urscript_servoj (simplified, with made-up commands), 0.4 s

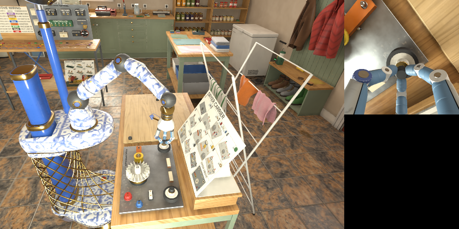R joints -4 47 -50 84 35 68 -70, 517 -239 85, -6 0 -100, 95 32 -6, 16, tips 0 -17 145, 14 8 145, -13 7 146. Torso joints 527. Base. Camera 389 -1097 837, 16 82 -56, 99 -16 4
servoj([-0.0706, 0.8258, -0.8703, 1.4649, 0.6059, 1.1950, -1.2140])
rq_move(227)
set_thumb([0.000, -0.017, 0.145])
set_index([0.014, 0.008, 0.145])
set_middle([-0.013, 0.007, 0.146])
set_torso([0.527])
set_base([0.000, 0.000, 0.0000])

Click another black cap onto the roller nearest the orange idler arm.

servoj([-0.0692, 0.8296, -0.8653, 1.4708, 0.6089, 1.1840, -1.2166])
rq_move(254)
set_thumb([0.000, -0.006, 0.140])
set_index([-0.002, -0.001, 0.137])
set_middle([0.002, -0.001, 0.137])
